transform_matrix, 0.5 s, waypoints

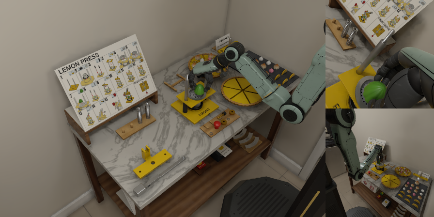R 542 120 155, 2 2 -100, 91 42 2, 39, tips 19 26 149, 30 84 150, 8 85 150, -13 52 67. Base. Camera -173 969 1116, 54 -46 -71, -66 -75 -1
matrix: -0.421 0.907 0.017 0.542 0.907 0.421 0.021 0.120 0.012 0.024 -1.000 0.155; gripper: 0.039; thumb: 0.019 0.026 0.149; index: 0.030 0.084 0.150; middle: 0.008 0.085 0.150; ring: -0.013 0.052 0.067
base: 0.000 0.000 0.000

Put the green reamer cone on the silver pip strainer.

matrix: -0.392 0.920 0.002 0.562 0.920 0.392 0.000 0.119 -0.001 0.002 -1.000 0.149; gripper: 0.024; thumb: 0.021 0.038 0.146; index: 0.030 0.079 0.149; middle: 0.008 0.079 0.149; ring: -0.013 0.051 0.067
